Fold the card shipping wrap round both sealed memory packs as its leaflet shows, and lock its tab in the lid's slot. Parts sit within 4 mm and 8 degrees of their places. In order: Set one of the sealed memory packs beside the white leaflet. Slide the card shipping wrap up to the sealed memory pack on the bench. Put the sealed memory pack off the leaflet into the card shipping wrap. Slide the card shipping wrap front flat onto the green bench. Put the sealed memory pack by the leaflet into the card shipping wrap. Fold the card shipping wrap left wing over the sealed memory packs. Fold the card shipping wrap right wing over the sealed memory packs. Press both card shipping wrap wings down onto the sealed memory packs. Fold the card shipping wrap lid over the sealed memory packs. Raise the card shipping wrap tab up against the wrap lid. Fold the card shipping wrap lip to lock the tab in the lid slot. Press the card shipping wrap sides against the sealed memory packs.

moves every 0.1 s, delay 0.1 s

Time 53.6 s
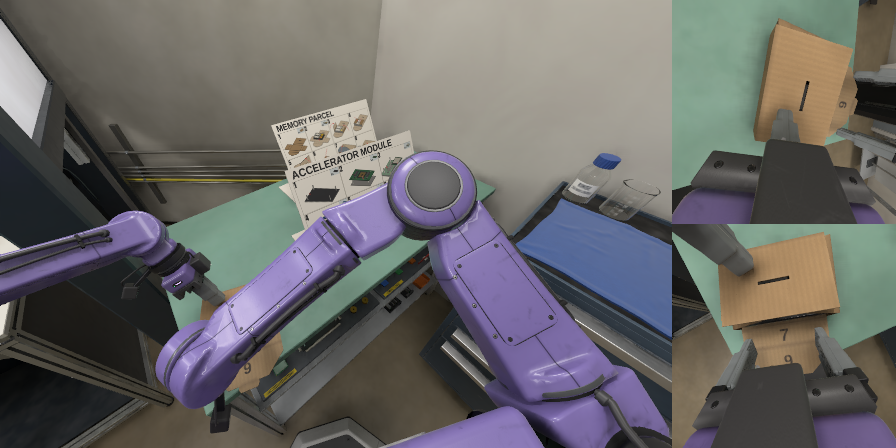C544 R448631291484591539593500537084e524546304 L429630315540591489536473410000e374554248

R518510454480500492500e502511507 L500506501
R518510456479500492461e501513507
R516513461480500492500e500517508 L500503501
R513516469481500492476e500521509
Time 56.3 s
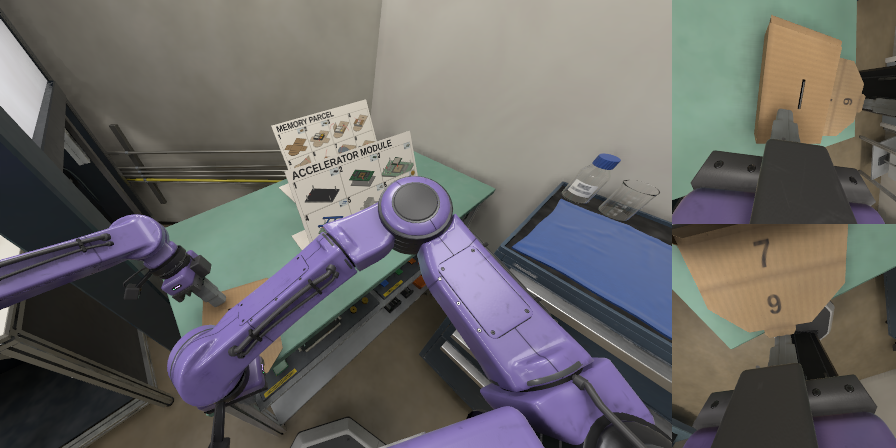C544 R455641271500600501593500536000e524557309 L429632315540591490531476408000e373555248

R497475507508500503500e503480494
R496473510509500503500e503479493
R495472512509500503500
R494472515509500503500
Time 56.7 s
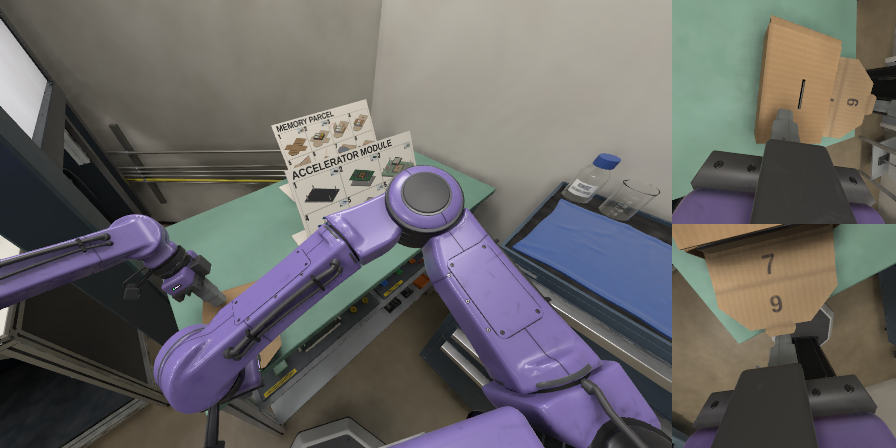C544 R454634273497600509593500536000e525552307 L429632315540591490531476408000e373555248

R493473519509500504500
R492476522509500504500
R490479526511500505500e505487495
R489483528514500505500e501489494
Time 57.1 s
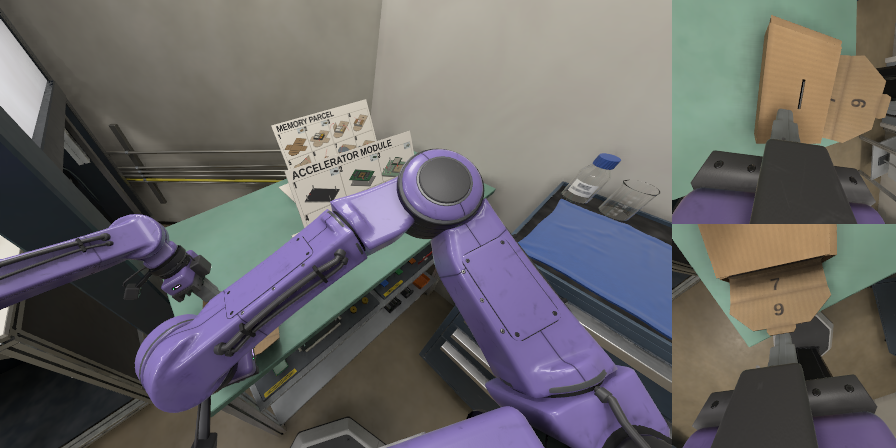C544 R452625278493598518593500535000e526545305 L429632315540591490531476408000e373555248

R488487532517500506500e500490494
R487491534518500506500e498491494
R486494537517500507500
R486497536515500506500
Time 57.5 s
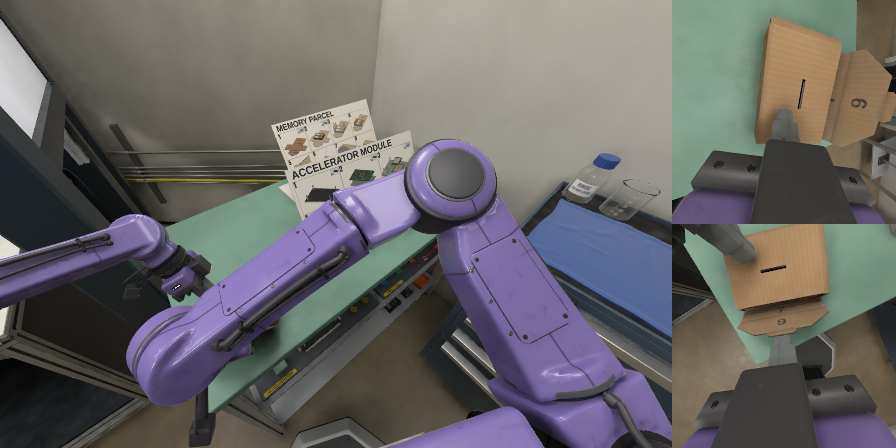C544 R449620287487593534593500536000e527542303 L429632315540591490531476408000e373555248

R490498527511500504500
hold
hold
hold
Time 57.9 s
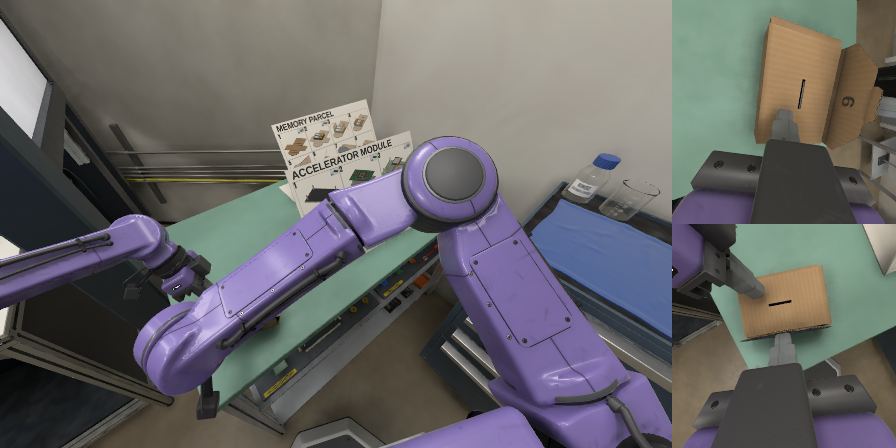C544 R445620297483587547594499535000e526541302 L429632315540591490531476408000e373555248

hold
R499498501501500501500
R499495502503500502500
R498492503505500503500
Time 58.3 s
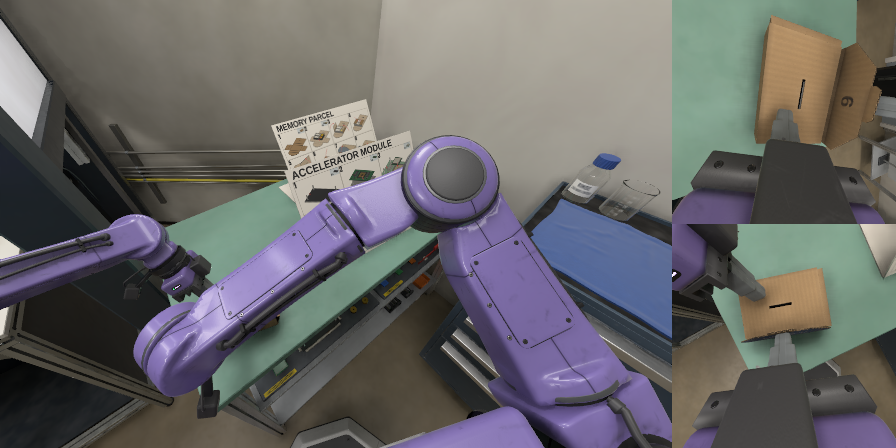C544 R445619297482586548594500535000e526540302 L429632315540591490531476408000e373555248

R499491503505500503500
R499493503504500502500e501498499
R499497502501500500500e501501501
R499500502495500498500e503507506
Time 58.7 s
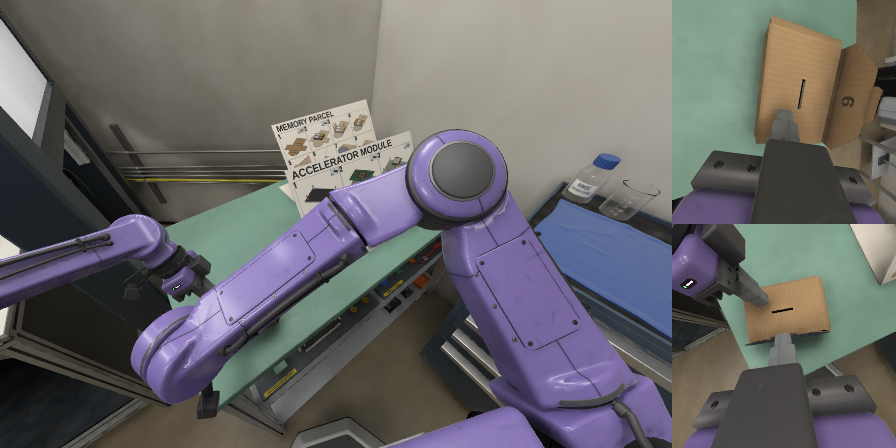C544 R445617298480583552593500536000e526538301 L429632315540591490531476408000e373555248

R500503501489500496500
R501505497483500494500
R503507493480499492500
R505510487478499491500e503519513
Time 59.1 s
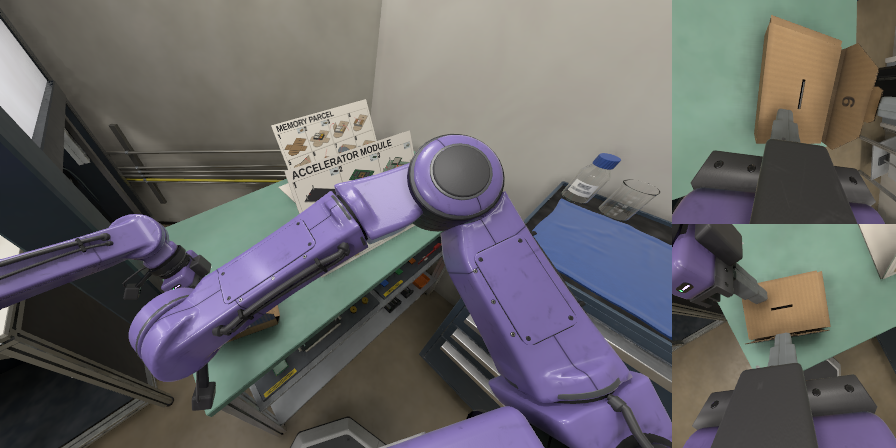C544 R444616298484589542594501535000e527540303 L428632315540591490532476408000e373555248

R506512484478500491500e502520512
R506512483480500492500e501518510
R506512483483500493500e500516508
R505512487486500495500
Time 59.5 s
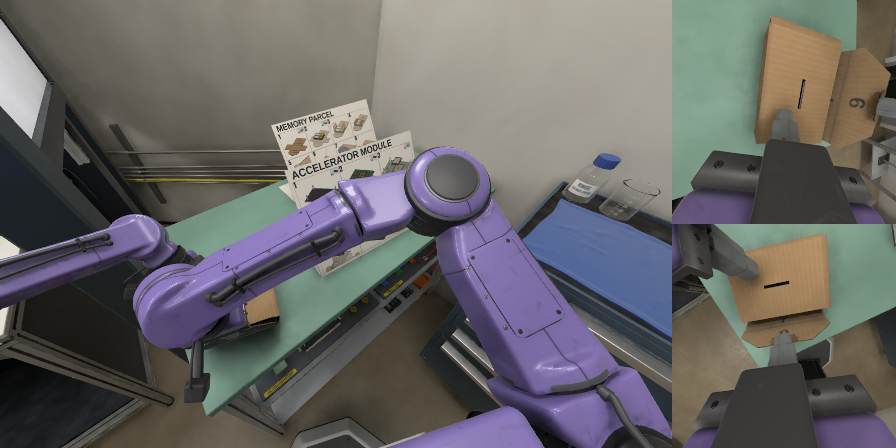C544 R446619292492598520593500536000e528546306 L429632315540591490532476408000e373555248

R503512491489500496500
hold
R500507500496500499500
hold
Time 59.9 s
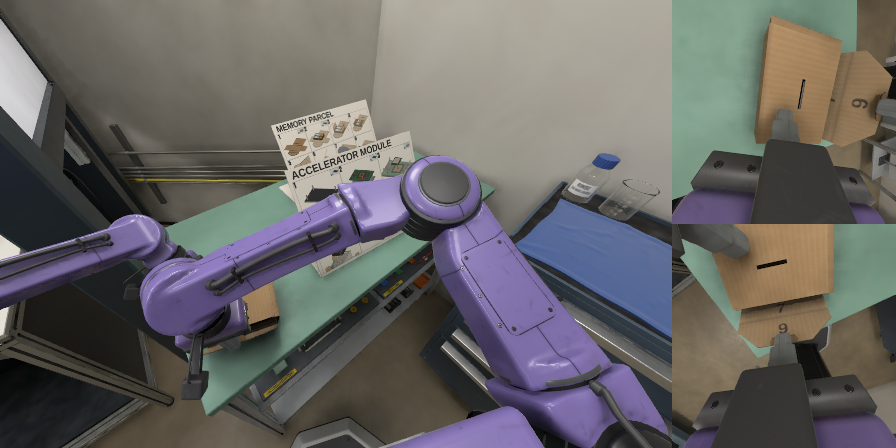C544 R448622289496600509593500536000e528549308 L428632315540591490532476408000e373555248

R500505501500500500500
R502503496504500501500
R504500490507500502500
R507499482511500504500e498483491
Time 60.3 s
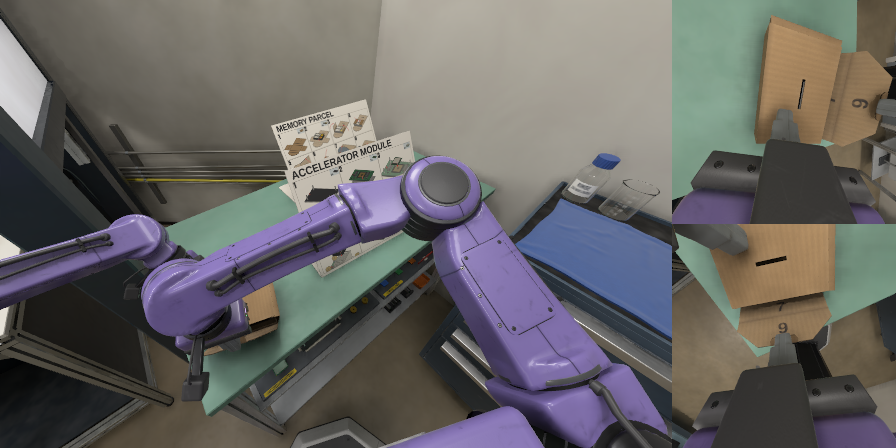C544 R448622288496599509593500536000e528550308 L428632315540591490532476408000e373555248

R509499476512500505500e497480488
R510505474513500505500e493482487
R509512476512500505500
R507522482511500504500
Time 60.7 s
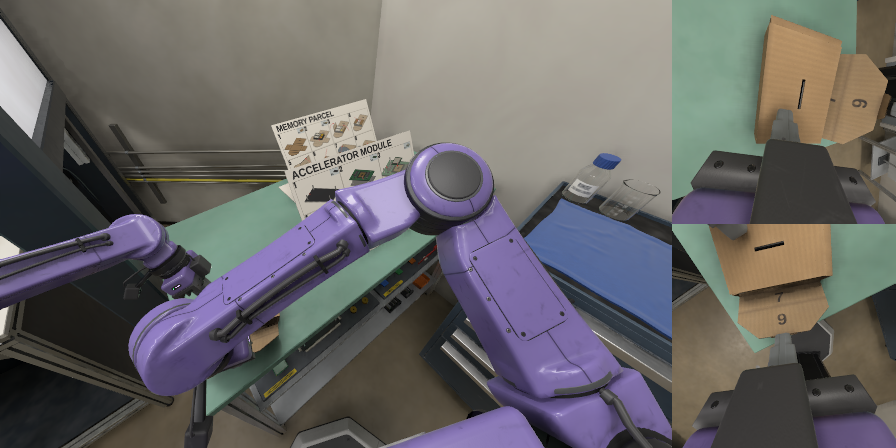C544 R451622281491597522593500536000e528544305 L429632315540591490531476408000e373555248

R505527488509500503500
R503522493506500502500
hold
hold
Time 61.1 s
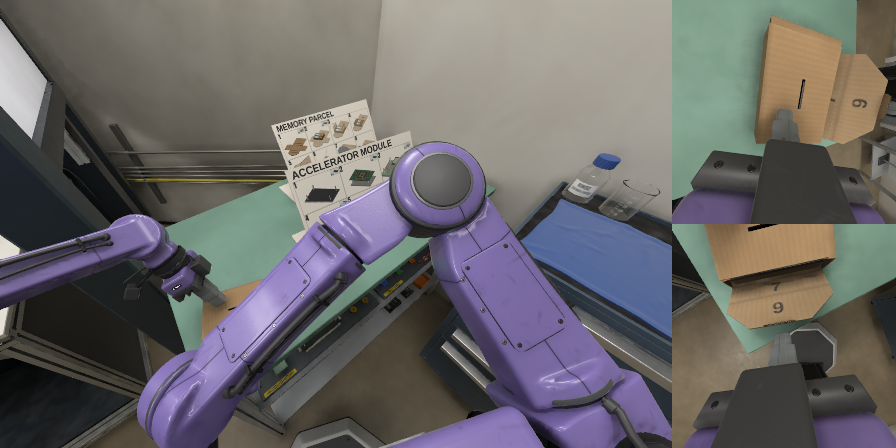C544 R452630277488594532593500536000e523542301 L429632315540591490531476408000e373555248

hold
hold
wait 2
R498495510501500500500e505502504
R495489520502500501500e509501506
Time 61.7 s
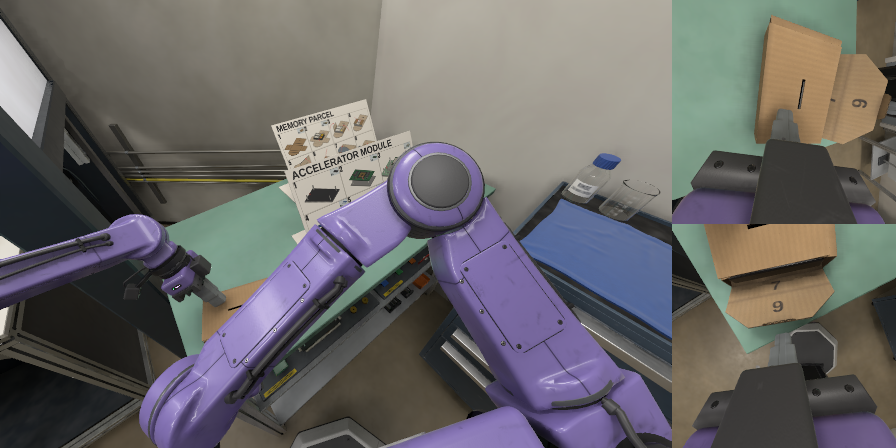C544 R453630276488594532593500536000e522541300 L429632315540591490531476408000e373555248

R493483529503500501500e513500507
R492482531503500501500e512498506
R491483532505500502500e510498504
R489486533506500502500
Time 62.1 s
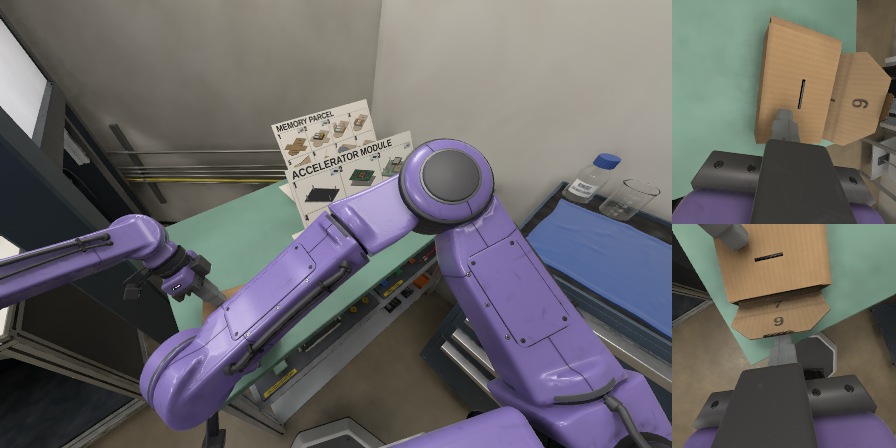C544 R451625285487593535593500536000e525541302 L429632315540591490531476408000e373555248

R488490534507500503500
R487494535508500503500
R487500535509500503500e499505502
R486505534510500504500e496507502
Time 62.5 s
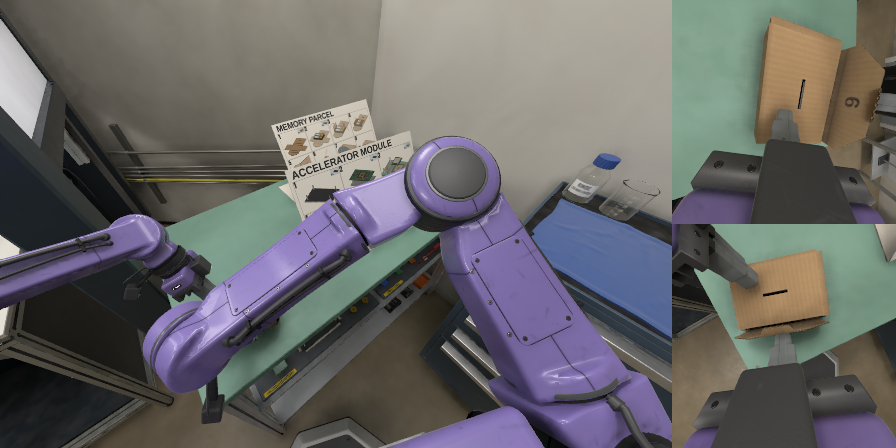C544 R447622295484590542593500536000e527541303 L429632315540591490531476408000e373555248

R488513532511500504500e493510503
R489517529510500504500e491510502
R492518523508500503500e492510502
R494515516
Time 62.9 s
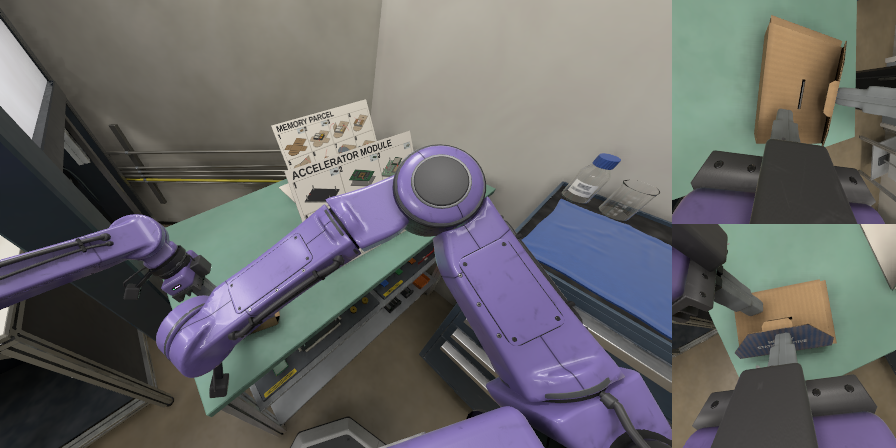C544 R443626305481584551593500536000e525544304 L429632315540591490531476408000e373556248

R496511509
R498508505
R500506501
R502505496
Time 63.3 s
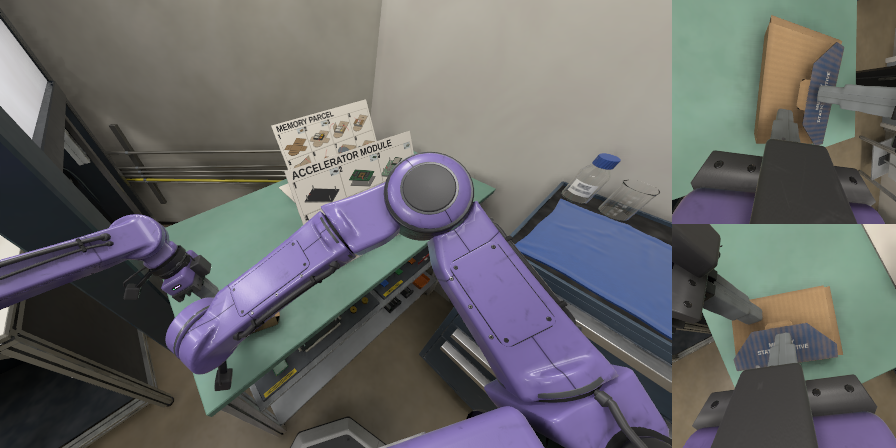C544 R442629308480582554593500536000e523546304 L428632315540591490532476408000e373555248

R503504493
R504505491
R503504493
hold
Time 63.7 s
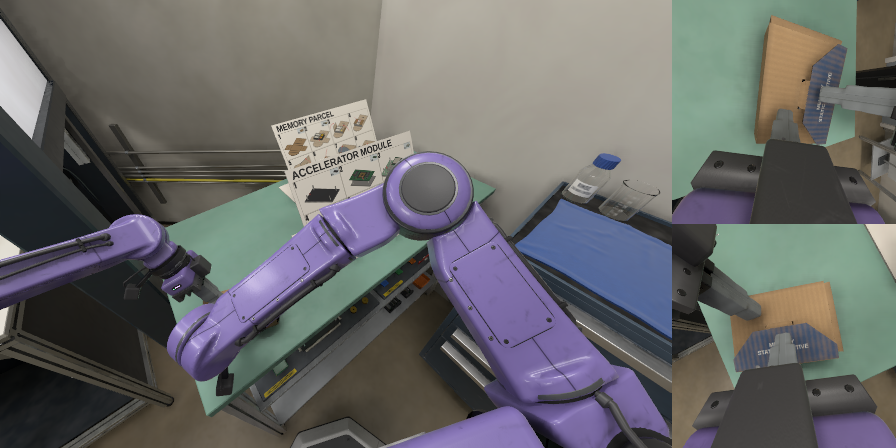C544 R443630306479582554593500536000e523546304 L429632315540591490531476408000e373555248

R501503499
R500503501
R499502502
R499502504
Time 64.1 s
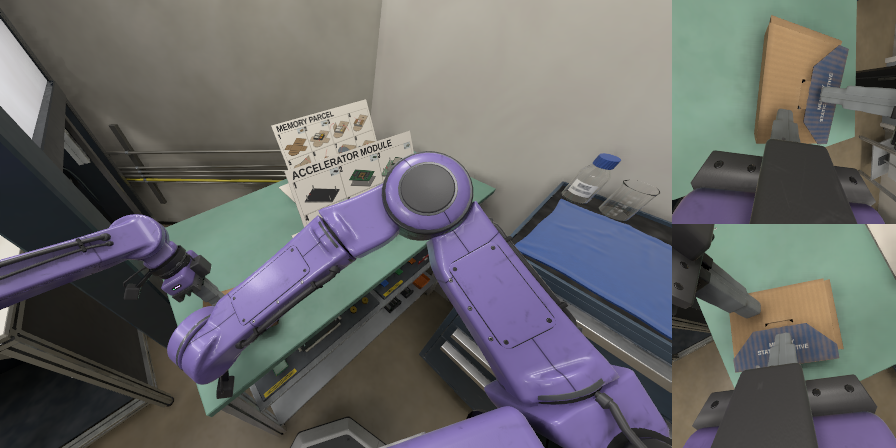C544 R443630306479582554593500536000e523545303 L429632315540591490531476408000e373555248

R498501505
R498501507
R497501508
R497502508
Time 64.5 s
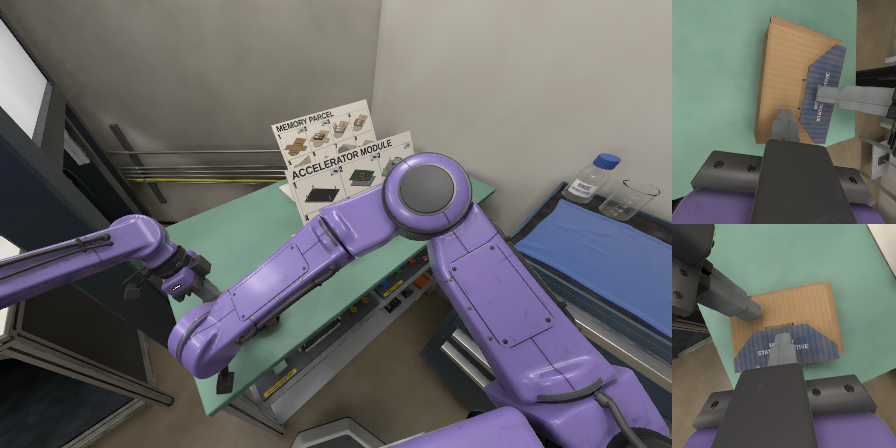C544 R442630307480582554593500536000e523546304 L429632315540591490531476408000e373555248

R497503508e501506504
R498503507
R498504507
R498505506
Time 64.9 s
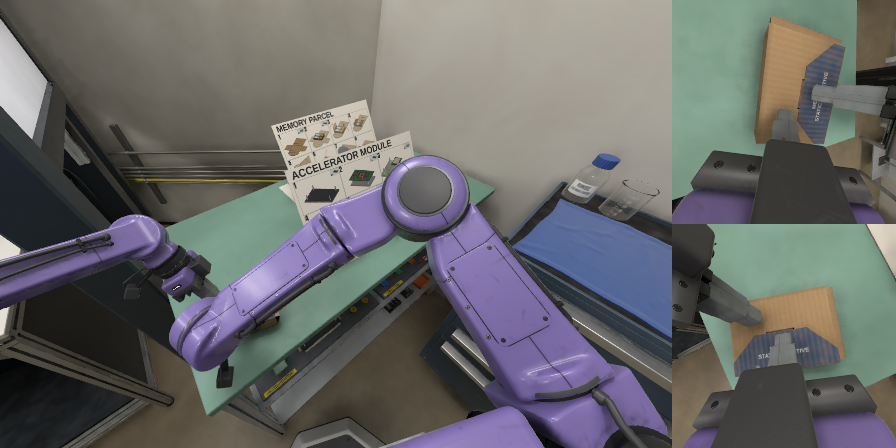C544 R441631309480582553593500536000e523547305 L428632315540591490532476408000e373556248

hold
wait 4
R503498502499500500500 L496497498
R508493501497500500500 L491491495500500502500
R516493504492499501500 L482491488503499507500
